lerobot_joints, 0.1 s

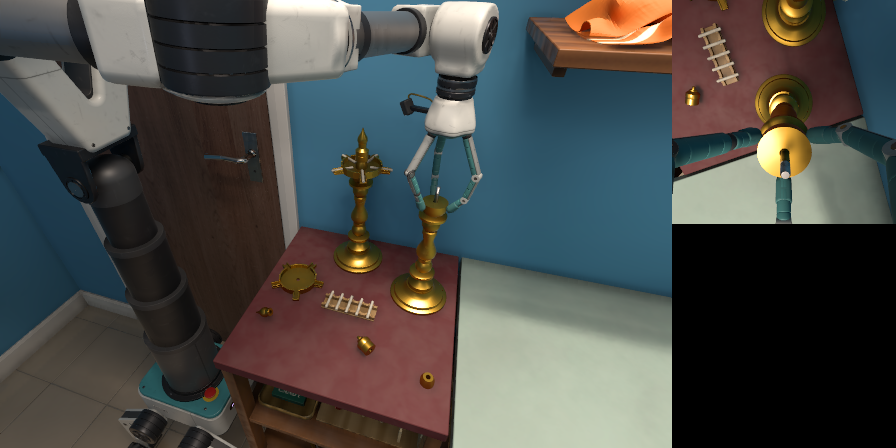R joints 86 -5 -93 64 87 -85 29, 630 155 264, 1 0 -100, 77 64 1, 47, tips 0 -30 199, 26 15 199, -26 15 200. Torso joints 523. Camera 619 -445 638, -24 76 -60, 95 30 -1
{"j1.pos": 86.0, "j2.pos": -4.7, "j3.pos": -93.2, "j4.pos": 63.6, "j5.pos": 86.7, "j6.pos": -85.3, "j7.pos": 28.8, "grip.pos": 27, "thumb_x.pos": 0.0, "thumb_y.pos": -30.0, "thumb_z.pos": 199.0, "index_x.pos": 26.3, "index_y.pos": 15.1, "index_z.pos": 199.4, "middle_x.pos": -25.6, "middle_y.pos": 14.6, "middle_z.pos": 199.6, "t1.pos": 523.3}

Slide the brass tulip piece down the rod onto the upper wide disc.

{"j1.pos": 87.9, "j2.pos": -1.1, "j3.pos": -92.8, "j4.pos": 70.5, "j5.pos": 88.4, "j6.pos": -86.2, "j7.pos": 31.1, "grip.pos": 28, "thumb_x.pos": 0.0, "thumb_y.pos": -31.0, "thumb_z.pos": 199.0, "index_x.pos": 28.2, "index_y.pos": 16.1, "index_z.pos": 199.4, "middle_x.pos": -26.7, "middle_y.pos": 15.5, "middle_z.pos": 199.6, "t1.pos": 522.1}
